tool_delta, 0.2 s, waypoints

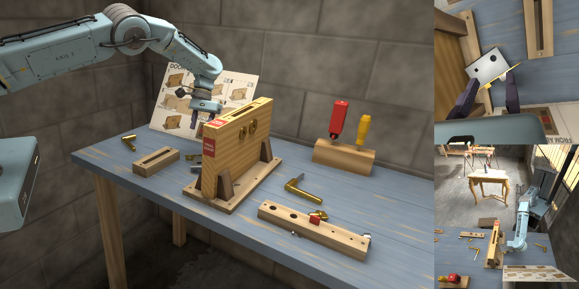R -57 355 901, -18 88 -43, -86 7 50, 49. Base. Camera 486, 2 42 91, 100 -5 0

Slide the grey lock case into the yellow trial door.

R461502534520493474500 B500500500
